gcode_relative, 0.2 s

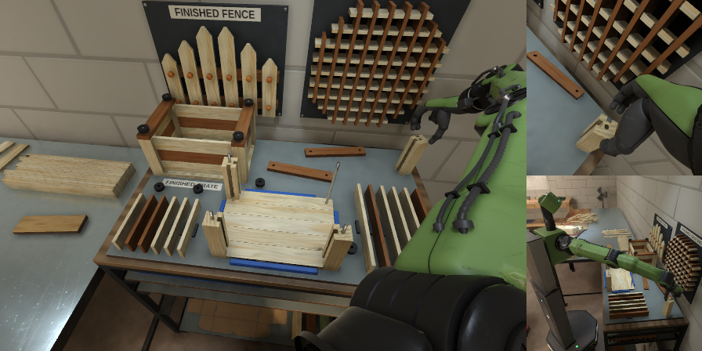R 332 -783 1017, 0 5 -100, 93 -37 -2, 55, tips 15 12 124, 24 81 125, 7 82 125, -10 40 66. Base. Head -35 47. Camera 115 -46 1475, 56 -39 -73, -58 -82 0

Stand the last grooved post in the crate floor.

G91 G1 X-0.2 Y-0.2 Z-2.8 A-0.2 B0.1 C0.0 S54.6
